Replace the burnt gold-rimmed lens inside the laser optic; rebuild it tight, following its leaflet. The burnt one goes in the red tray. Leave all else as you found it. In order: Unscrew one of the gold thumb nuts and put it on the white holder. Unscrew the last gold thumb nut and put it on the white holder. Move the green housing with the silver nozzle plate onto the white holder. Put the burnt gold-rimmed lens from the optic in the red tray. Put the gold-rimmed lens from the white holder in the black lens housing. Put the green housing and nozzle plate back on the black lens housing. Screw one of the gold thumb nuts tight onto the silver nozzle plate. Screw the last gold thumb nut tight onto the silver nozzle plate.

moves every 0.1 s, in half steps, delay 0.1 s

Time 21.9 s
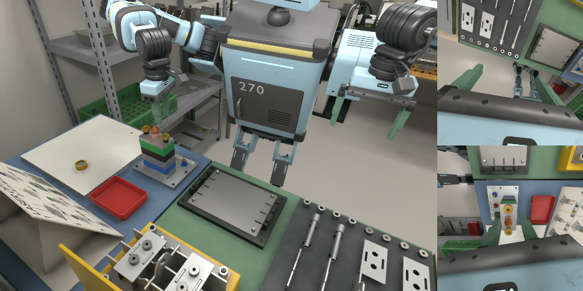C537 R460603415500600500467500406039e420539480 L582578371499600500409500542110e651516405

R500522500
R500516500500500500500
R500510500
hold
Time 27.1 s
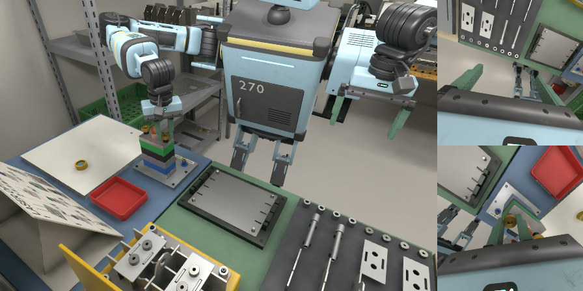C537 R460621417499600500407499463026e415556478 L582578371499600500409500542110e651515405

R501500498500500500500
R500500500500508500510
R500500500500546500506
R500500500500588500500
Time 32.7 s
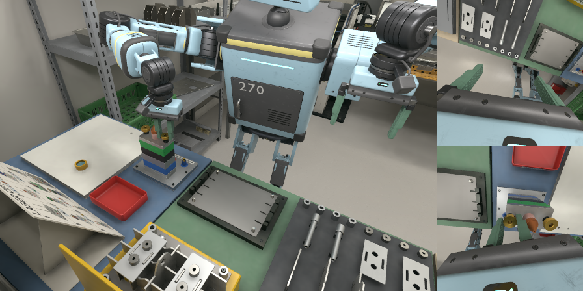C537 R460621417499600500402499521027e415556478 L582578371499600499409500542110e651516405

R501500498500436500500
hold
hold
hold
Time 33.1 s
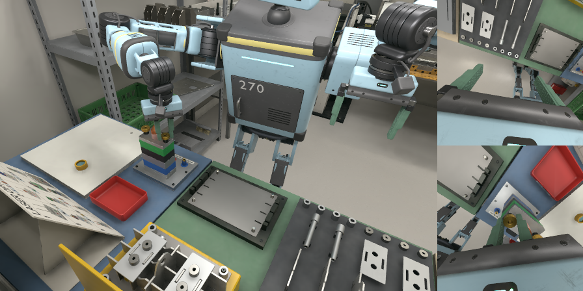C537 R460621417499600500407499462027e415557478 L582578371500600500409500542110e651515405

R501500498500546500510
R501500498500592500506
R500500500501610498500e501496498
R500500500501612498500
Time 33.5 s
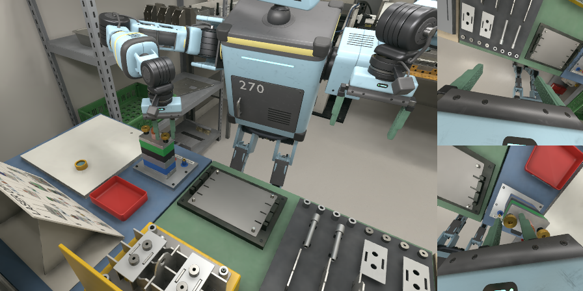C537 R460621417499600500400499495037e415557478 L582578371499600500409500542110e651515405

R500500500500610500500e500490503
R500498500499608502500
R500502500500610500500
R500502500501610498500e501496498
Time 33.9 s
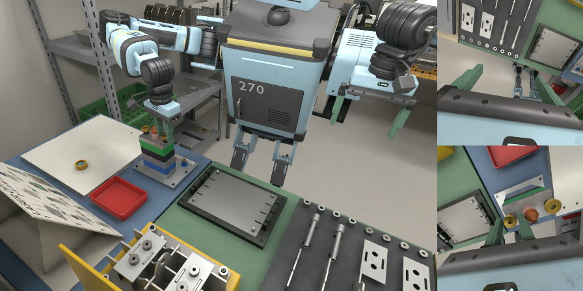C537 R460620417499600499429500571033e415555478 L582578371499600499409500542110e651516405

R500498500500610500500
R500500503500610500500
R500498500500608500500e503490500
R500500500500608500500
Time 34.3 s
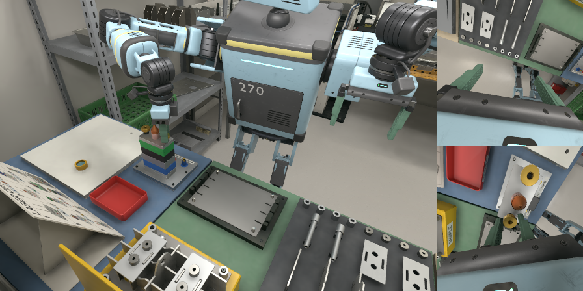C537 R460621417500600500505500600033e415554478 L582578371499600500409500542110e651517405

R498500499500610500500
R500502500500610500500e503490500
R500500500500610500500
R500498500500610500500
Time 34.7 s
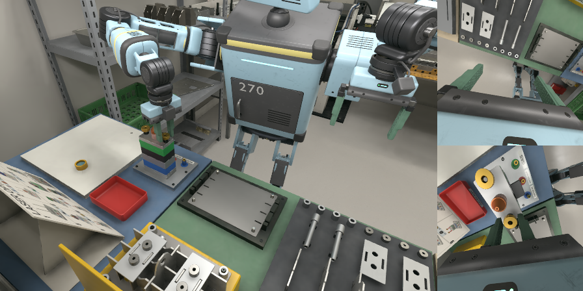C537 R460621417500600500571500571033e416552478 L582578371499600500409500542110e651516405

R500502500502610501500e502490497
R500500500500610500500
R500500500500610500500
R499502502500610500500e502492497
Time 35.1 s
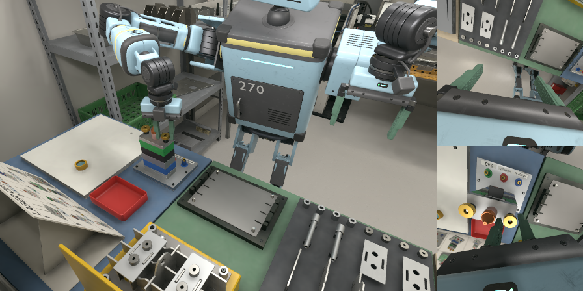C537 R460621417499600499599500485033e416550478 L582578371499600500409500542110e651516405

R500500500500608500500
R501498498500608500500e504486498
R500500500501610498500
R500498500500610500500e506486499 Le499498502
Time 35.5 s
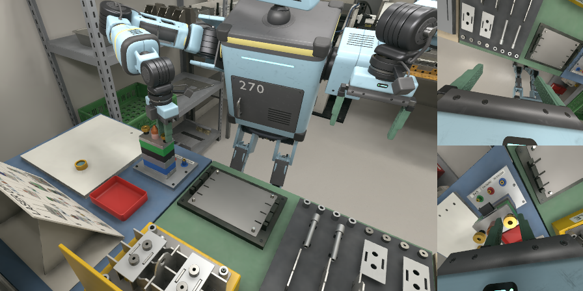C537 R460621417500600500556500417033e417548478 L582578371500600500409500542110e651515405

R499502502502610501500
R500500500500602500500
R501500498500564500500
R500500500500514500467
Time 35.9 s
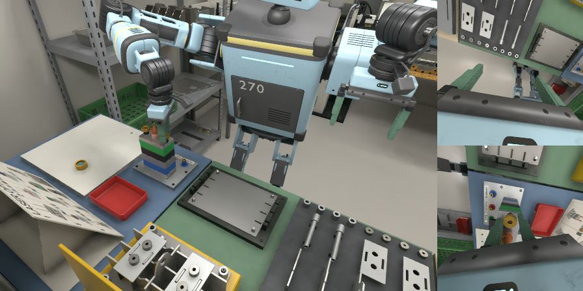C537 R460621417500600500478500403033e418546478 L582578371500600500409500542110e651515405

R500500500500456500500e501500498
R500500500500412500500
R500500500500394500500
R500498500500390500500e498510499
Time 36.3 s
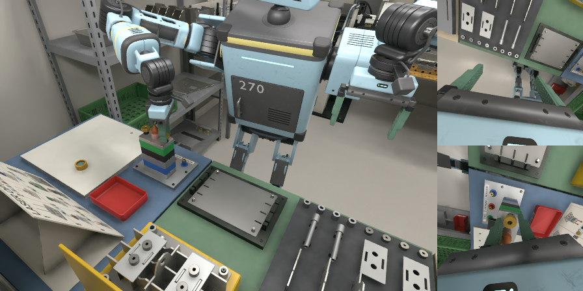C537 R460621417500600500502500400033e418547478 L582578371499600500409500542110e651515405

R500500500500390500500
R498500499498390499500e498508503
R498500499498390499500
R500500500500390500500
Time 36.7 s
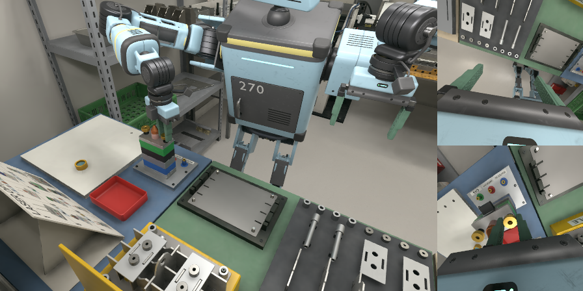C537 R460621417500600500576500434027e417549478 L582578371499600500409500542110e651516405

R500500500500390500500e497506500
R500500500498392499500
R500500500498390499500e499506502
R500500500498390499500
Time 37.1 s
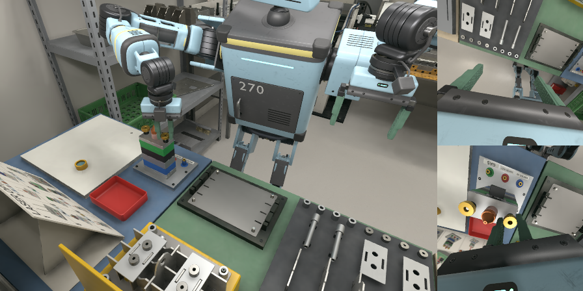C537 R460621417499600500599501512027e416551478 L582578371499600500409500542110e651516405

R500500500500390500500
R500500500500390500500e500508497
R500500500500390500500
R500500500500390500500e498502503
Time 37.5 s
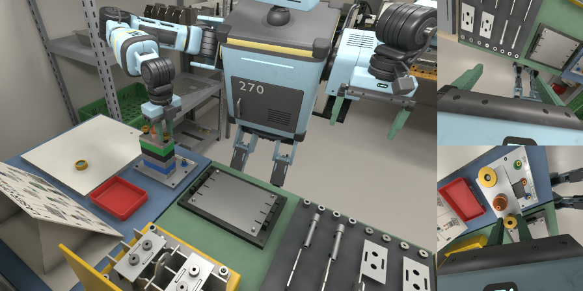C537 R460621417499600500558501582027e416553478 L582578371499600500409500542110e651516405

R500500500500392500500
R500500500500392500500
R500500500500390500500e500508497
R500500500500390500500
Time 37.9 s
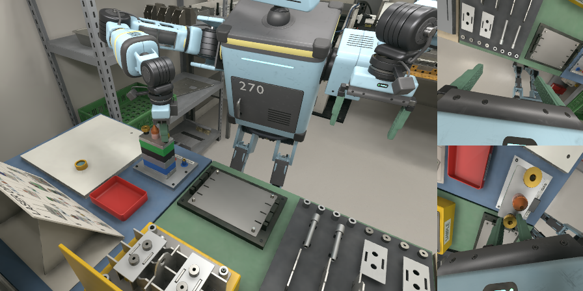C537 R460621417499600500479500598027e415554478 L582578371499600500409500542110e651516405

R500500500500390500500e500502500
R500500500500390500500
R500500500500390500500
R500500500500390500500
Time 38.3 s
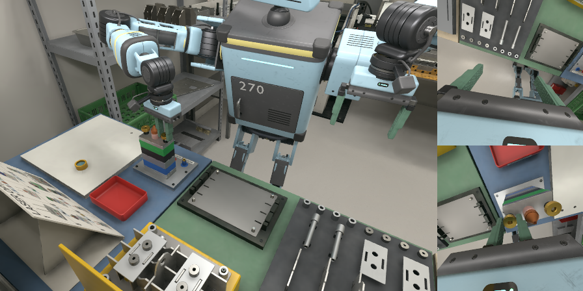C537 R460621417499600500419500559027e415555478 L582578371499600499409500542110e651515405

R500500500500390500500e499502502
R500500500500398500500
R500500500500436500500
hold
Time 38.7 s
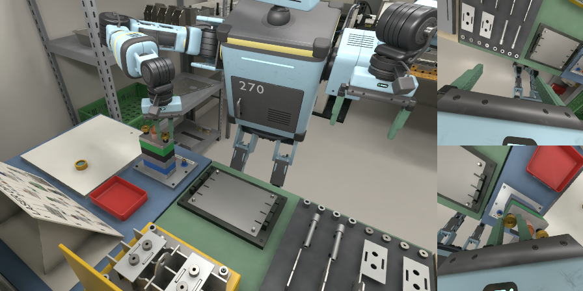C537 R460621417499600500404499471027e415557478 L582578371499600500409500542110e651515405

hold
hold
R500500500500546500510
R500500500500592500506e502494497
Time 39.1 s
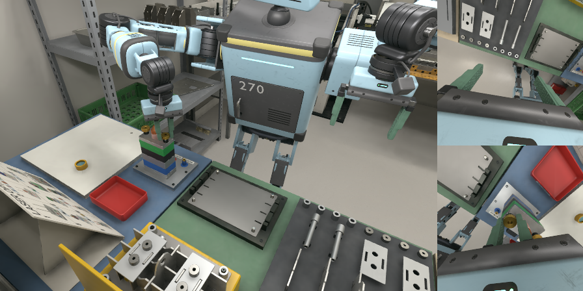C537 R460621417499600500407499462027e415557478 L582578371499600500409500542110e651515405

R500500500500608500500
R500500500500610500500e502490501
R501496498500610500500
R501500498501610498500
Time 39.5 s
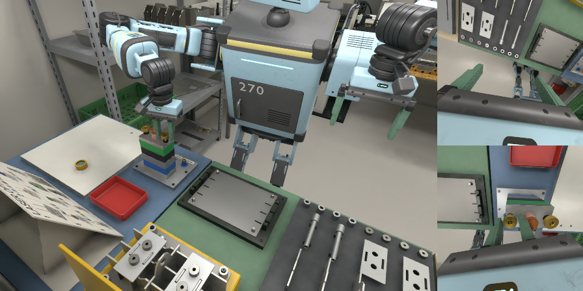C537 R460621417499600500407499536033e415556478 L582578371499600500409500542110e651516405

R500504500501610498500e501496498
R498500499500610500500
R500500503500608500500
R499498502500608500500e503492500
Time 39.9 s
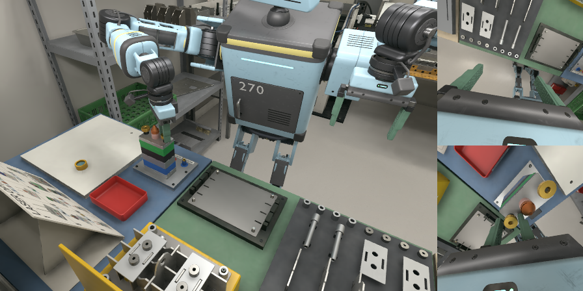C537 R460621417500600500465500594033e415554478 L582579371500600500409500542110e651516405

R500500500500610500500
R501500498500610500500
R500498500500610500500e504490498
R500500500500610500500
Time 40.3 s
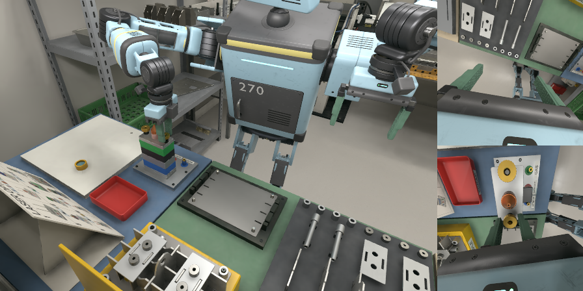C537 R460621417500600500545500589033e416553478 L582578371499600500409500542110e651516405

R500500500500610500500
R500500500502610501500e501488498
R500500500502610501500
R500500500500610500500
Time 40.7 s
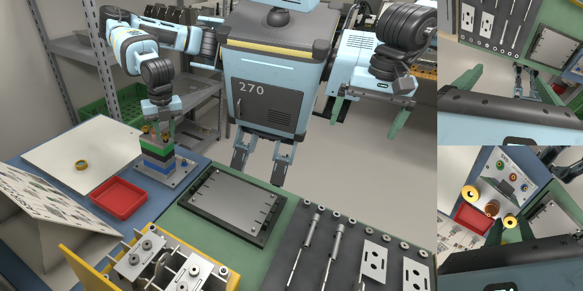C537 R460621417500600500596500526033e416551478 L582578371499600500409500542110e651516405

R500502500500610500500e502492501
R500500500500608500500
R500500500500608500500e504488498
R500502500500610500500
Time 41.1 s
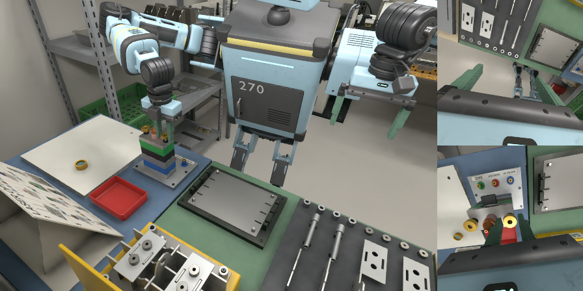C537 R460620417500600500584500446033e417549478 L582578371499600499409500542110e651515405

R500498500500610500500e506486499 Le499498502
R499500502502610501500
R500498500500610500500
R500500500500602500500e504492498
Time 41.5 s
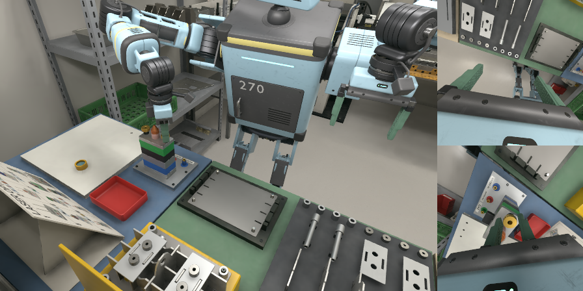C537 R460621417499600500517500401033e418547478 L582578371500600500409500542110e651515405

R500500500500564500500
R501500498500514500467
R500500500500456500500
R498500499500412500500e500508497
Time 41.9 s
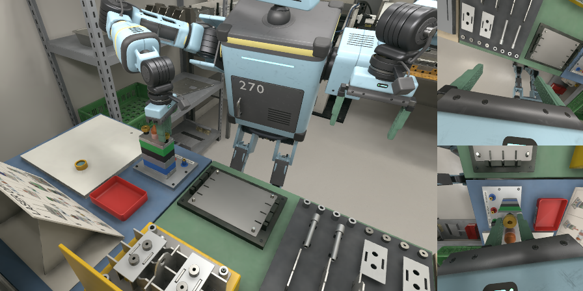C537 R460620417500600500470500405028e418546478 L582578371499600500409500542110e651515405

R498500499500394500500
R498500499500390500500e497508500
R498500499500390500500
R500500497500390500500
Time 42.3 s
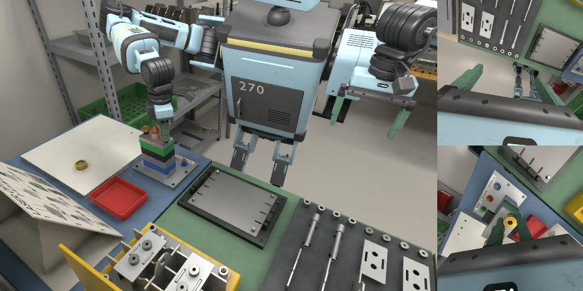C537 R460620417500600500542500409027e417548478 L582578371499600500409500542110e651515405

R500500497500390500500e498510499
R500500497498390499500
R500500497498390499500e497506500
R500500497500390500500
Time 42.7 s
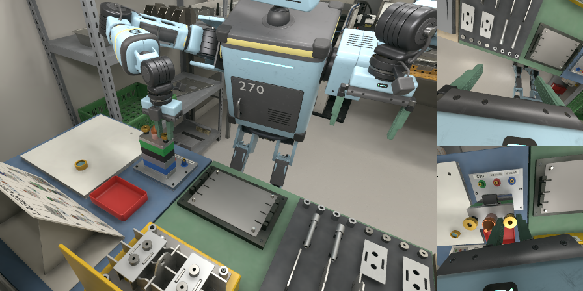C537 R460620417500600500596500471027e416550478 L582578372499600500409500542110e651516405

R500500497498390499500
R500500497498392499500e498504503
R500500497498392499500
R501500498500390500500
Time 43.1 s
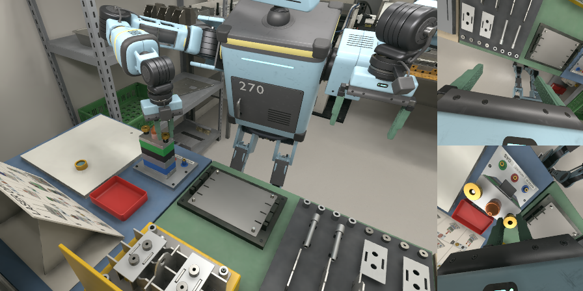C537 R460620417499600500586501551027e416551478 L582578372499600500409500542110e651515405

R501500498500390500500
R501500498500390497500e498504503
R501500498498390499500
R501500498500390500500
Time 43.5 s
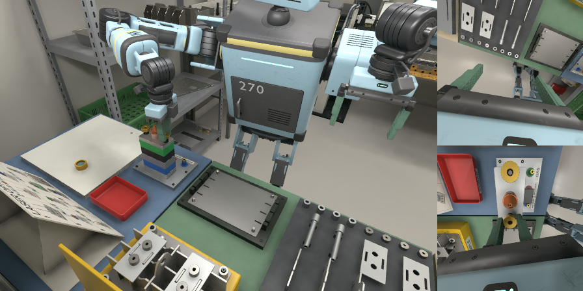C537 R460620417499600500520500598027e416553478 L582578371499600500409500542110e651515405

R501500498500390500500e498508499
R501500498500390500500
R501500498500390500500e500506497
R501500498500390500500
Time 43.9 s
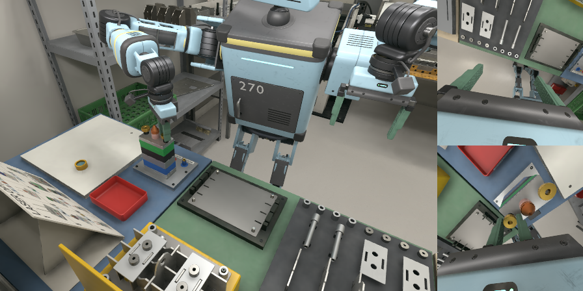C537 R460620417499600500441500581027e415555478 L582578371499600500409500542110e651515405

R501500498500390500500e499502502
R501500498500390500500 Le501498498
R501500498500390500500
R501500498500398500500e498508499
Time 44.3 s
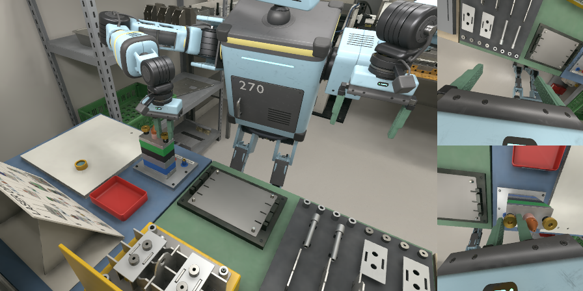C537 R460620417499600500401499510027e415556478 L582578371499600499409500542110e651515405

R501500498500438500500
R501500498500478500500
hold
hold
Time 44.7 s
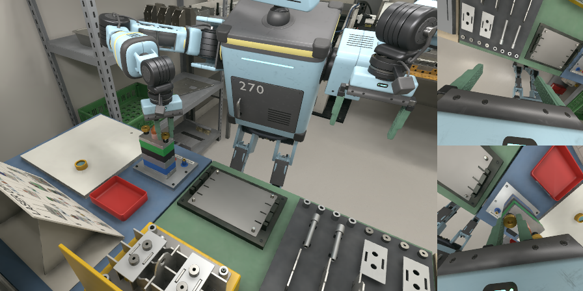C537 R460620417499600500407499462027e415557478 L582578371499600500409500542110e651516405

R501500498500546500510
R500500500500594500506e500490503
R500500500500610500500
R500500500500610500500
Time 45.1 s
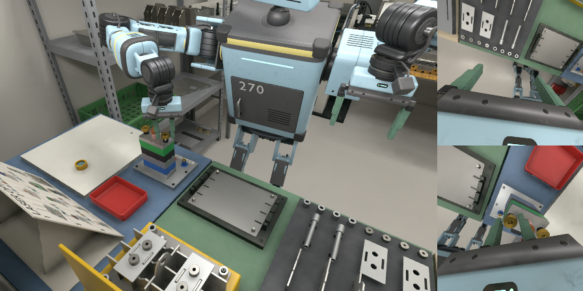C537 R460620417499600500400499495033e415556478 L582578371499600500409500542110e651516405

R500500500500610500500e500496500
R500500500500610500500
R500500500501610498500e502492501
R500498500500610500500
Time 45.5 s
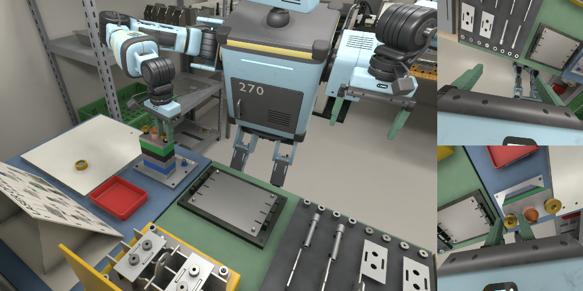C537 R460621417499600500429499571033e415556478 L582579371500600500409500542110e651517405

R500502500500610500500
R500504500500608500500e500496500
R500498500500610500500
R500498503500610500500e503486502
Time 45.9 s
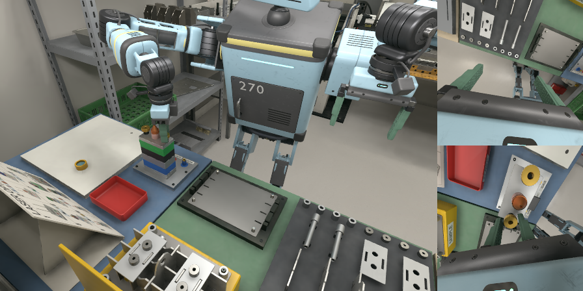C537 R460620417500600500505500600033e416554478 L582579371500600500409500542110e651516405

R500498500500610500500
R498502499500608500500
R499506502500608500500e501496498
R500498500500610500500
